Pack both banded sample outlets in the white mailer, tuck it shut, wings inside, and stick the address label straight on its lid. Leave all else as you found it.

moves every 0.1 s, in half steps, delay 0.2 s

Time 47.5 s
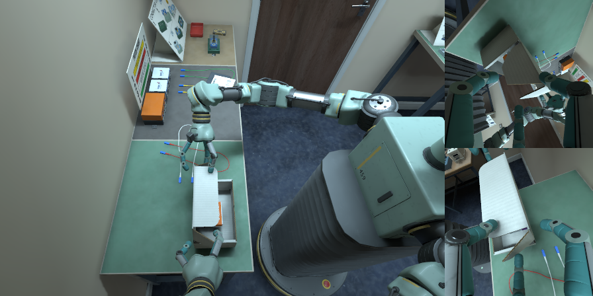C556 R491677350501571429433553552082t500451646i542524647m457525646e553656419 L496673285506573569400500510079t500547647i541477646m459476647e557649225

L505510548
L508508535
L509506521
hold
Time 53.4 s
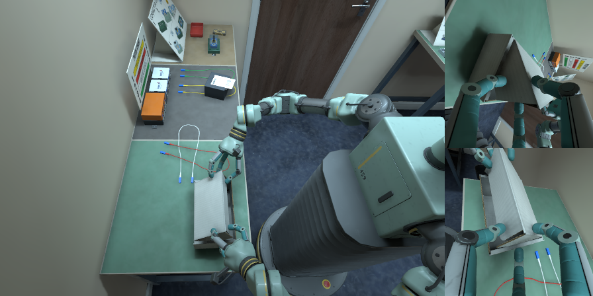C556 R508694349461562432415504553052t500466647i530517647m471517647e579684434 L510694296455562565426434511050t500533647i528484647m471483647e584687214

R518526500513508530500 L519526502484492528500
R516522500511506522500t500501499i499499500 L517524502487492523500
R515518501509504512500 L515518501490494512500
R514510499507504494500 L515512501494496493500
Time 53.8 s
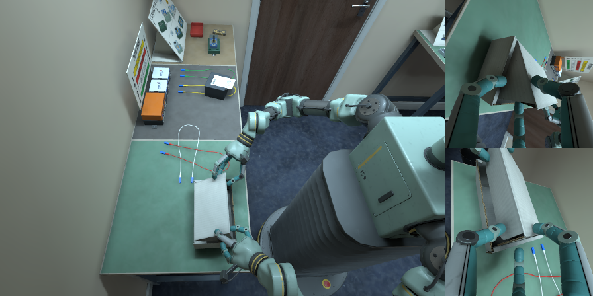C556 R510698349448560439418486556053t500466647i530518647m471517647e585690434 L513698296443560557436425515051t500533647i528484647m470483647e590693215

R514504499503502477500t500501500i498499500 L513504501499498476500
R514498499502502463500e456464497 L513498501500500463500
R513496501502500454500i498498499e450456497 L513498501503500456500
R513498501504500452500 L512498499502500454500
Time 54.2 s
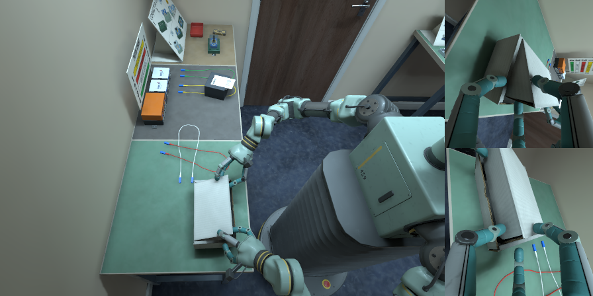C556 R513701349449564442419488557053t500466646i530518647m471517647e583688434 L515700297445564554432428516052t500534647i528484647m470481647e587690215

R513498501502500454500i497497499 L512498499502500454500
R513500501503500458500 L512500499501500457500
R512504499502500463500t500499500 L512504499501500461500t500498499
R510508500501500467500 L510508500501500467500t500501500i501499500m499500500
